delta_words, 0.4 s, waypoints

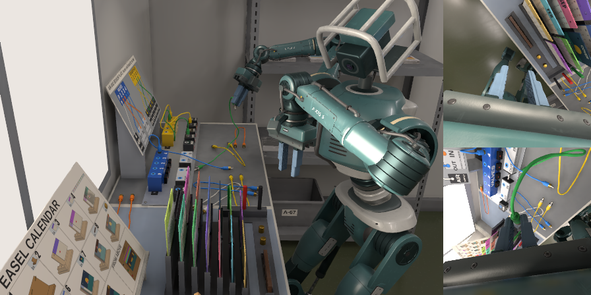R 66 534 1616, -45 80 -39, 67 60 44, 13. L 174 486 961, 0 100 -1, -61 1 79, 32. Base. Camera 807, 1 41 91, 100 -2 0

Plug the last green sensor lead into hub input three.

R right 26 up 71 away 37 tipaway 14 ccw 21 tipleft 15 close 7 L away 1 tipaway 0 B500500500
